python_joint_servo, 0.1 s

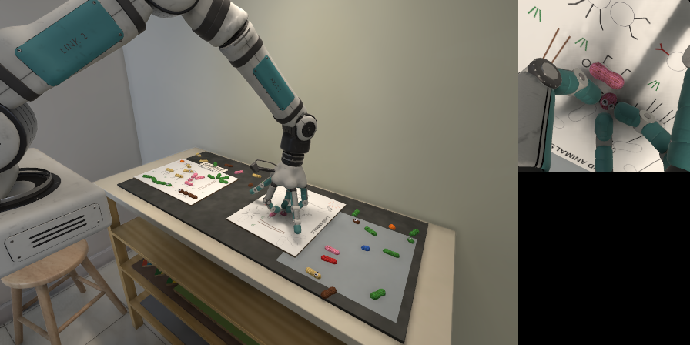R joints 25 47 90 0 51 -2, 565 -233 29, -12 5 -99, 91 -38 -14, 20, tips 0 -18 133, 112 -36 130, 11 15 133, -10 15 132, -113 -37 129. Torso joints 669. Base. Camera -5 -543 453, 74 52 -43, 58 -81 3
arm.servo_j([0.431, 0.820, 1.573, -0.004, 0.883, -0.031])
arm.gripper.move(0.020)
arm.move_thumb(0.000, -0.018, 0.133)
arm.move_index(0.112, -0.036, 0.130)
arm.move_middle(0.011, 0.015, 0.133)
arm.move_ring(-0.010, 0.015, 0.132)
arm.move_little(-0.113, -0.037, 0.129)
torso.move(0.669)
base.move(0.000, 0.000, 0.000)

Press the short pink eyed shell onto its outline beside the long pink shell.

arm.servo_j([0.430, 0.817, 1.578, -0.003, 0.882, -0.031])
arm.move_index(0.113, -0.037, 0.129)
arm.move_little(-0.114, -0.037, 0.128)
